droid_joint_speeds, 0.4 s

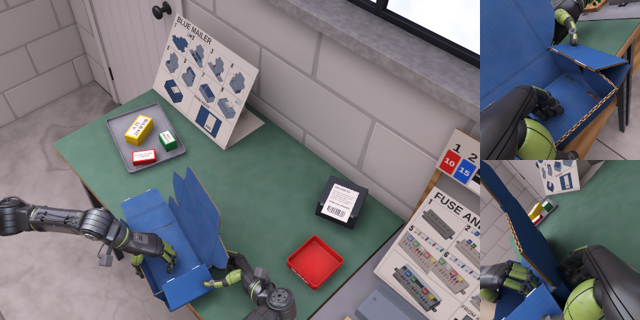R joints 51 15 -20 38 94 -93 -6, 536 -96 915, -65 70 -29, 76 63 -18, 66, tips 16 5 124, 21 86 125, 4 86 125, -12 81 121, -27 83 109. L joints 36 31 -52 114 39 -67 35, 436 21 869, -8 -23 -97, -87 50 -5, 60, tips 15 -10 125, 21 -83 126, 4 -87 125, -12 -88 122, -27 -82 110. Torso joints 434. Base. Camera 236 -541 2012, 43 47 -77, 74 -67 0

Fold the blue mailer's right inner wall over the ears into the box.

[-0.50, 0.19, 0.15, 0.91, 0.01, 0.33, 0.63, 0.27, 0.001, -0.006, 0.001, 0.000, 0.008, 0.000, 0.000, 0.002, 0.000, 0.000, 0.003, 0.000, 0.001, 0.000, 0.000, 0.05, 0.13, 0.04, -0.11, 0.47, 0.23, -0.47, 0.36, 0.002, 0.007, 0.000, 0.000, -0.005, 0.000, 0.000, -0.003, 0.000, 0.000, 0.000, 0.000, 0.000, 0.000, 0.000, 0.000, 0.000, 0.000, 0.000]
